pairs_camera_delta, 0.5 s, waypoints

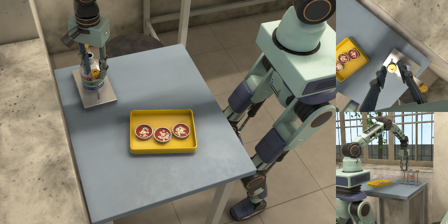R -221 -128 1092, -6 63 78, -95 -27 14, 40. Base. Camera 929, 5 -63 -78

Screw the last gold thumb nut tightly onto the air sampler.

position x=+0 y=+1 z=+0 rotation rx=+3.4 ry=-38.2 rz=-47.2 | base forward=+0 left=+0 turn_left=+0.0
